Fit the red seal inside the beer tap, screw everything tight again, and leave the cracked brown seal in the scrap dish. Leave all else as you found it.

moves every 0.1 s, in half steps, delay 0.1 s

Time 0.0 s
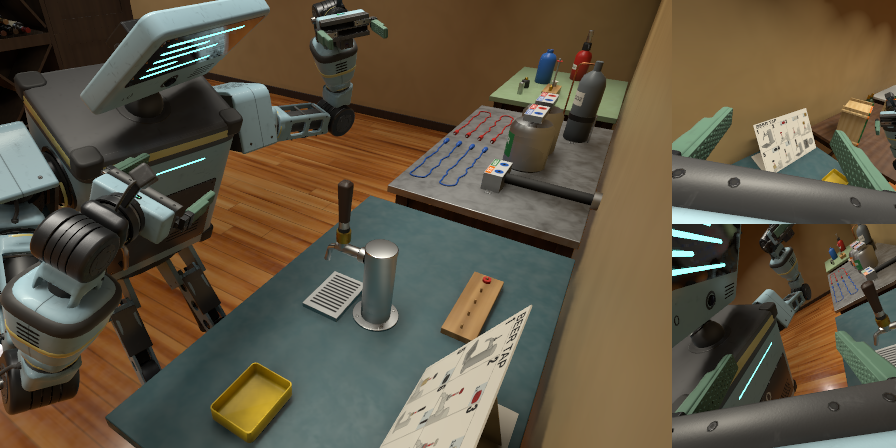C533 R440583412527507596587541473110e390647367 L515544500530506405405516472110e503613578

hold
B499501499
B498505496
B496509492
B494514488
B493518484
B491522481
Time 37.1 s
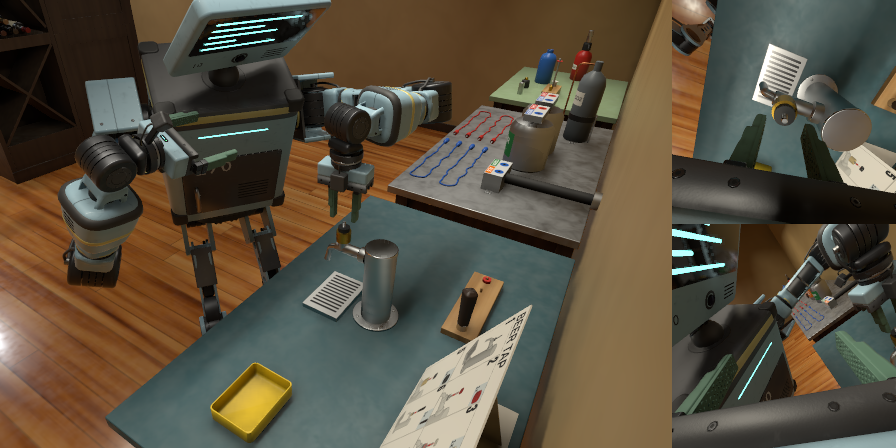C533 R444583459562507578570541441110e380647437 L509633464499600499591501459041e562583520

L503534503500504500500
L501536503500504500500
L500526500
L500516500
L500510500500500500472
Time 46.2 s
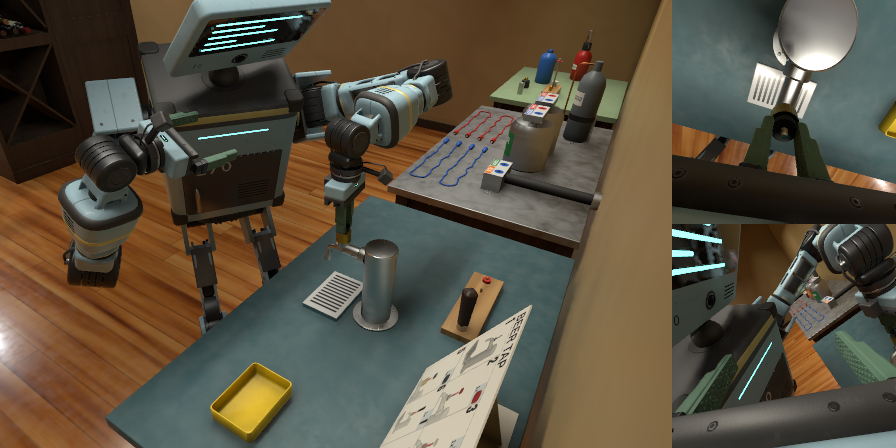C533 R444583459562507578570541441110e380647437 L509641464499600499464499407024e560573522

L500498500500392500500
L500500500500398500516
L500500500500436500500e495486502
L500500500500484500500
L500500500500540500500
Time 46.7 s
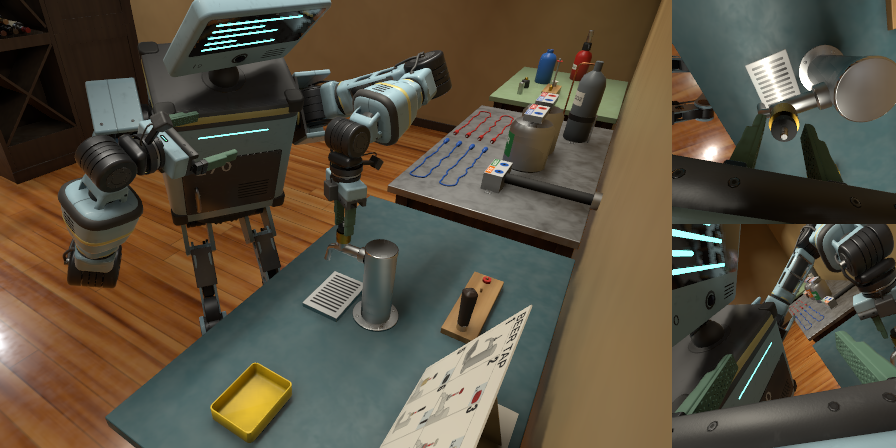C533 R444583459562507578570541441110e380647437 L509641464499600499541499409040e558568522

L500500500500586500500
L502500501500606500500e505516498
L500500500500608500500
L500500500500608500500
L500500500500608500500e506514501
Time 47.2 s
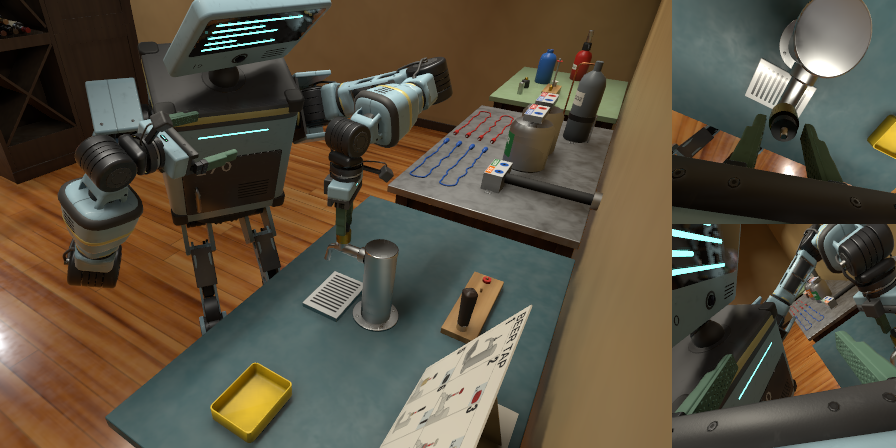C533 R444583459562507578570541441110e380647437 L509640464499600499460499408040e559572522

L500500500500608500500
L500500500500608500500
L500500500500608500500e504512500
L500500500498608499500
L500500500498608499500
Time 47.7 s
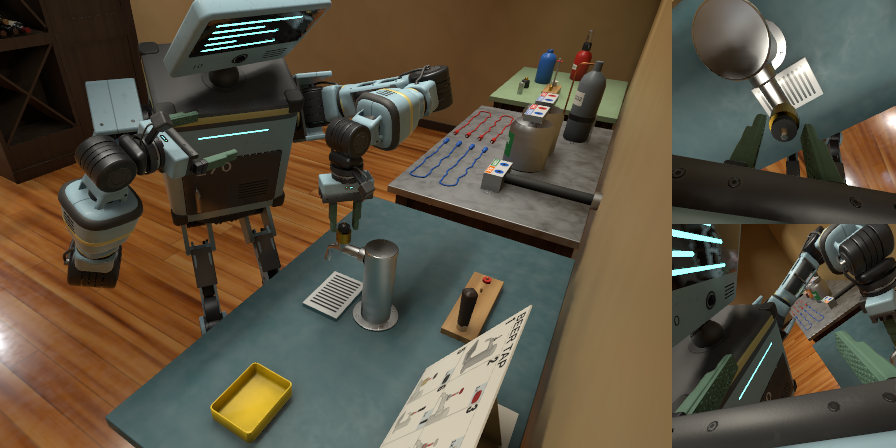C533 R444583459562507578570541441110e380647437 L510640464499600499400499497040e561577522

L500500500500608500500e503510499
L500500500500608500500
L500500500500608500500
L500500500500608500500e504514500
L501500498500608500500
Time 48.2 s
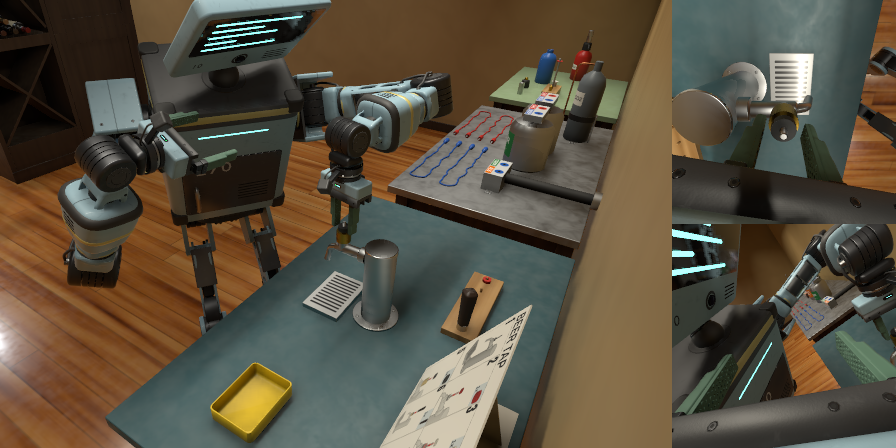C533 R444583459562507578570541441110e380647437 L510640464499600499437500578040e562580521

L500500500500608500500e501508498
L500502500500608500500
L500500500500608500500
L500500500500608500500e501506498
L500500500498608499500
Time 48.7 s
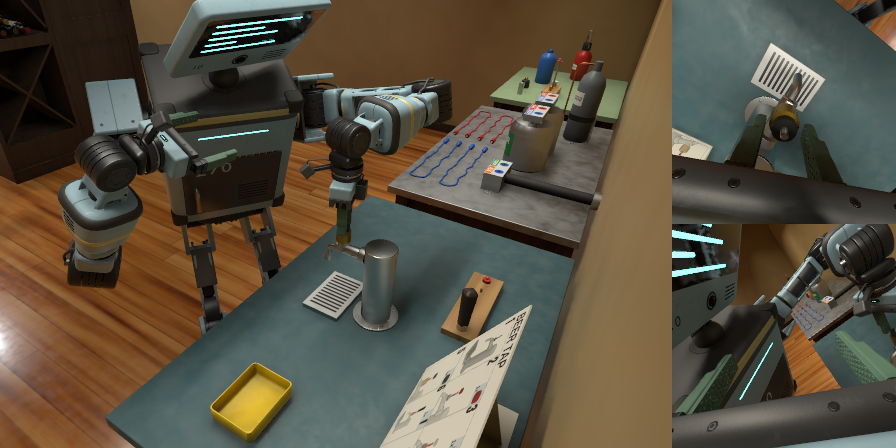C533 R444583459562507578570541441110e380647437 L510641464499600499534501594040e562583521

L500500500498608499500
L500502500500608500500e501510498
L500500500501602498472
L500500500501566498500
L500498500500526500500
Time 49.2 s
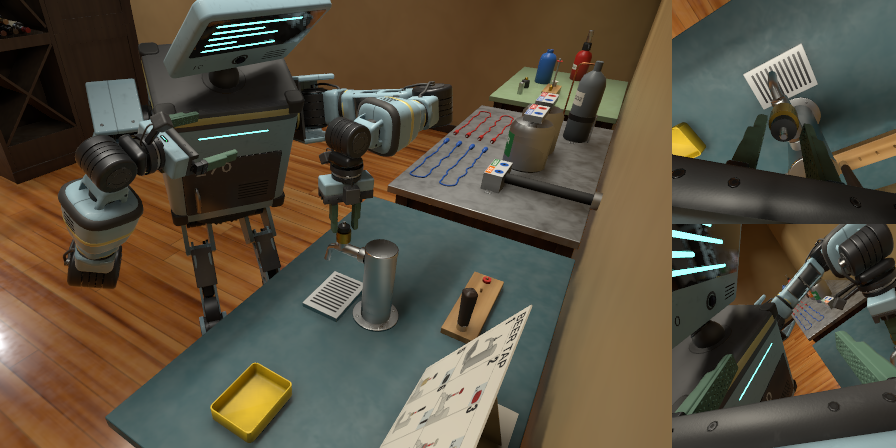C533 R444583459562507578570541441110e380647437 L510641464499600499597501526030e563585521

L500500500
hold
hold
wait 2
L500500500500454500500
L500500500500408500500e497486501
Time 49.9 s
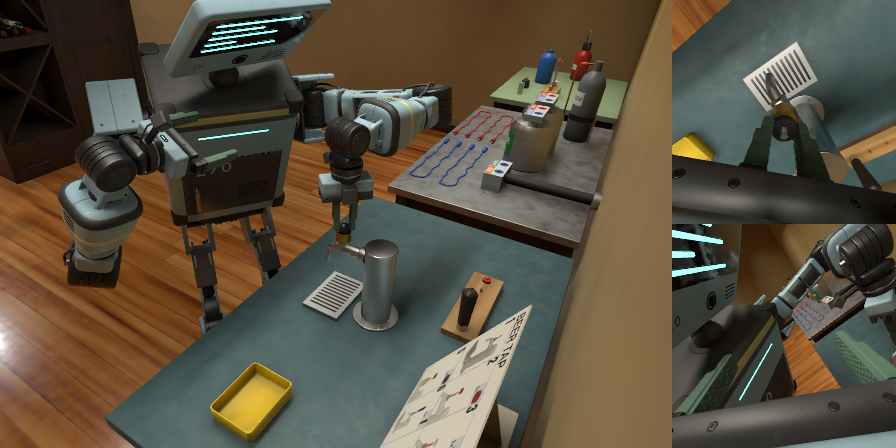C533 R444583459562507578570541441110e380647437 L510641464499600499594501534024e563586520

L500500500500392500500
L500500500499392502500
L500500500499392502500
L500500500500392500500e497488501
L500500500500392500500
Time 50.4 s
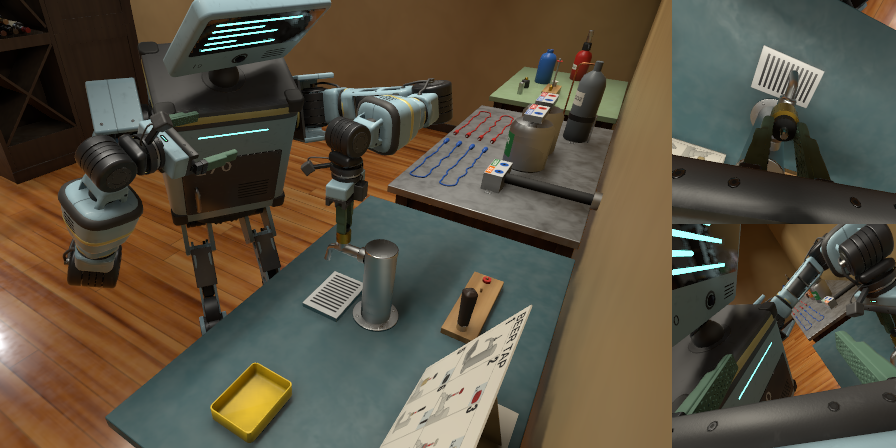C533 R444583459562507578570541441110e380647437 L510640464499600499530501595024e562584521

L500500500499392502500
L500500500499390502500e498488504
L500500500500392500500
L500500500500392500500e496486500
L500500500500392500500
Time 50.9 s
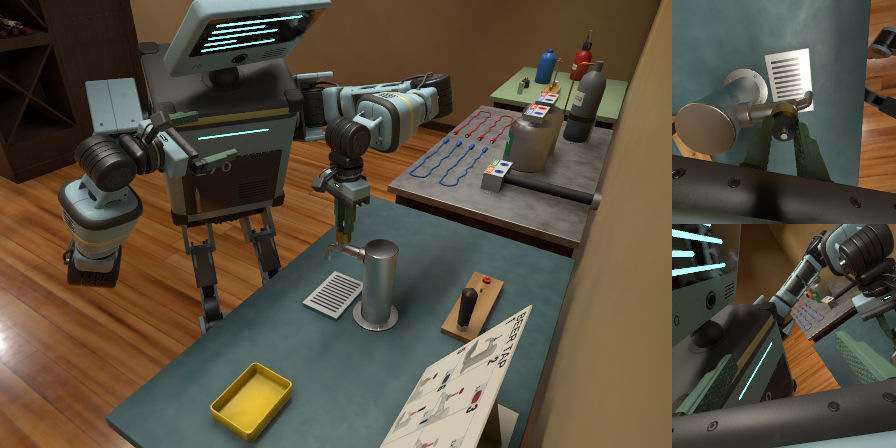C533 R444583459562507578570541441110e380647437 L510640464499600499434500575024e562580521

L500500500500390500500
L501500498500392500500e498486504
L501500498500392500500
L501500498500392500500e495482502
L501500498500392500500
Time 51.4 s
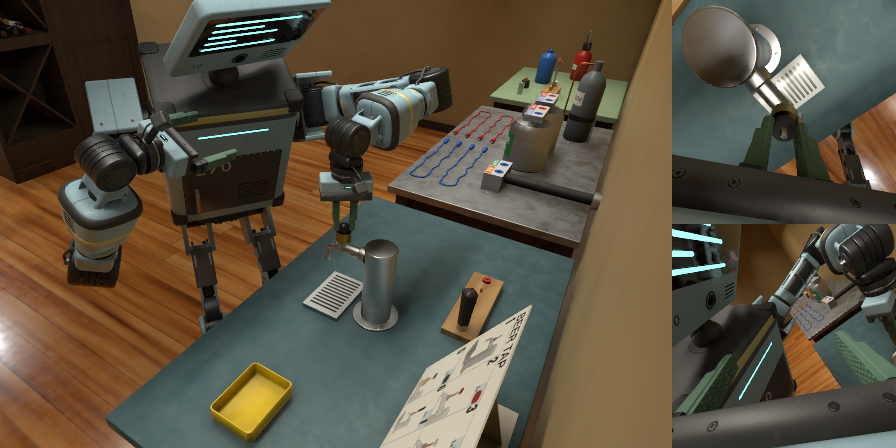C533 R444583459562507578570541441110e380647437 L510640464499600499404499473024e561576522

L501500498500390500500
L501500498500392500500e495482502
L501500498500392500500
L501500498500392500500
L501500498500390500500
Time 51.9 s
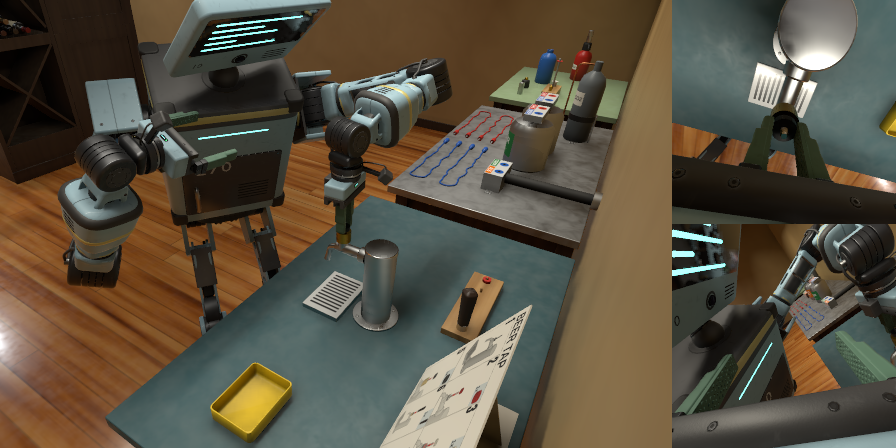C533 R444583459562507578570541441110e380647437 L509640464499600499464499407024e559572522

L501500498500392500500e493482501
L500500500500398500516
L502500501500436500500
L500500500500484500500
L500500500500542500500
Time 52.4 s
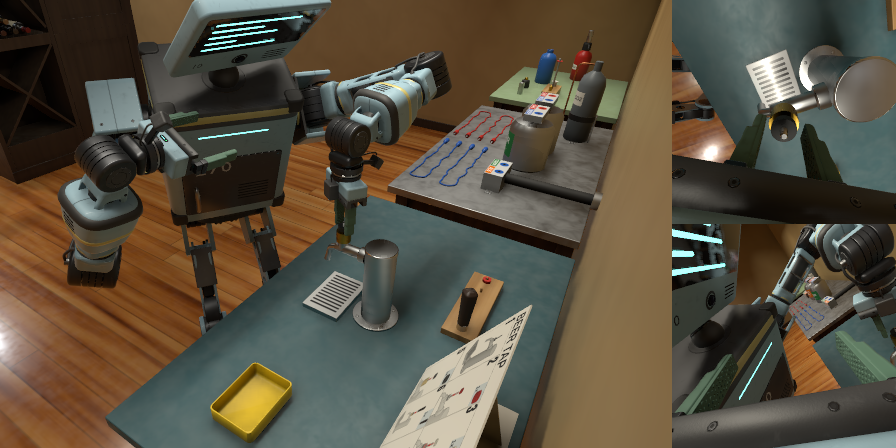C533 R444583459562507578570541441110e380647437 L510640464499600499542500409040e558569522

L500500500500586500500e504510500
L500500500500606500500
L500500500500608500500
L500500500500608500500e506512501
L500500500498608499500
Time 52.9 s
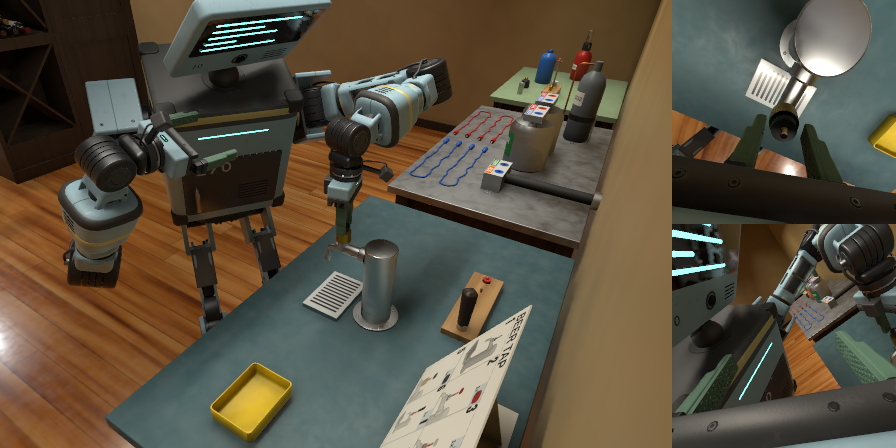C533 R444583459562507578570541441110e380647437 L510640464499600500460499408040e559572522

L500500500498608499500
L500502500500606500500
L500500500500608500500e503510499
L500500500500608500500
L500500500500610500500
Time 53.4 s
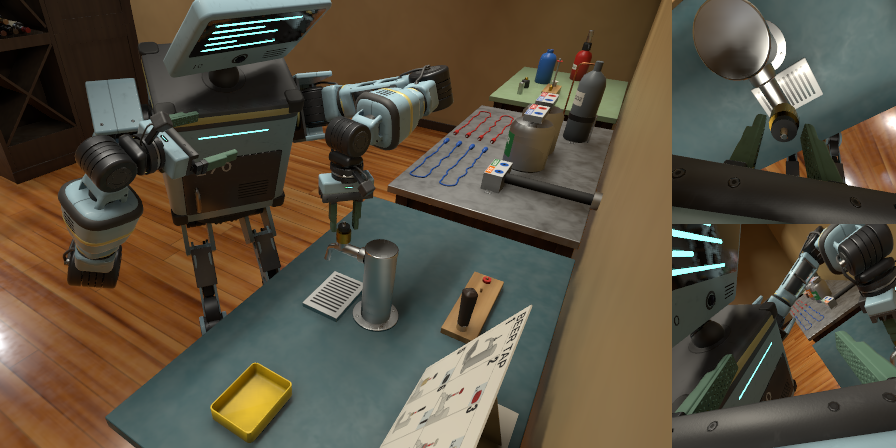C533 R444583459562507578570541441110e380647437 L510640464499600499401499486040e561576522

L500500500500608500500e502512496
L500500500500608500500
L500500500500608500500
L500500500500608500500e503510499
L500500500500608500500
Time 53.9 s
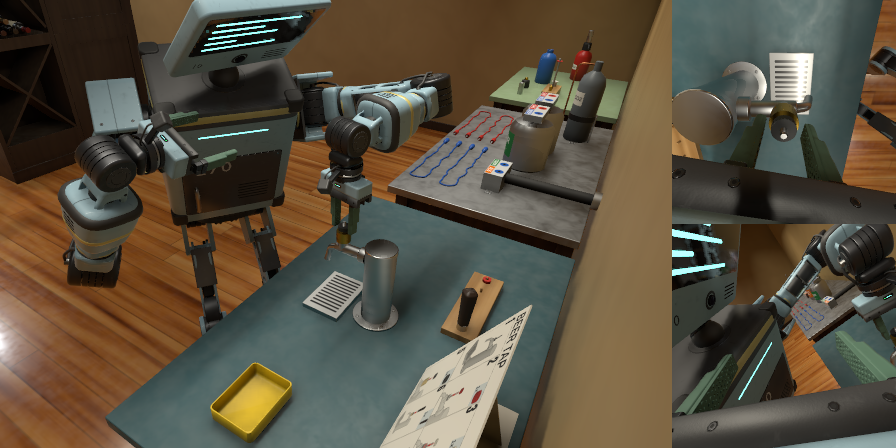C533 R444583459562507578570541441110e380647437 L510640464499600499437500578040e562580521

L500500500498608499500
L500502500500608500500e503512499
L500500500500608500500
L500498500500610500500e501508498
L500500500500610500500
